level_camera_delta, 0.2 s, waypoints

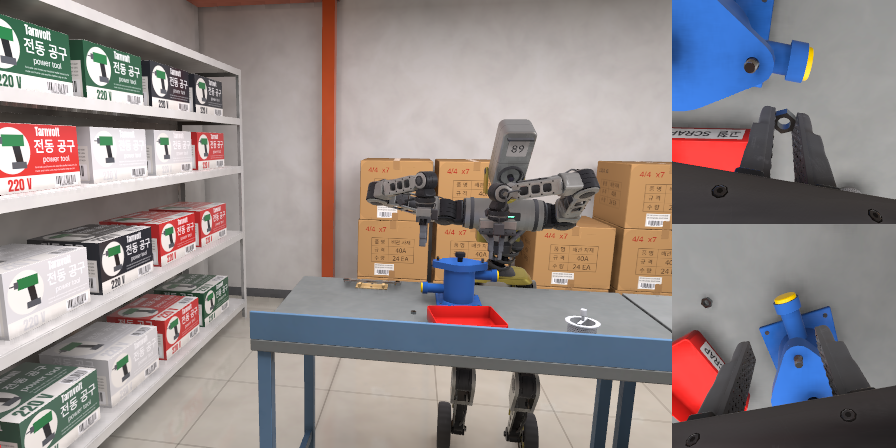R 302 333 1595, -1 100 0, 25 0 97, 52. L 527 365 1521, -1 100 0, 98 1 -21, 16. Base. Camera 1384, 0 17 99, 100 -1 0

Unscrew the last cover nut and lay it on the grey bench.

R559497490500417500500 L538562444499548499484 B500500500
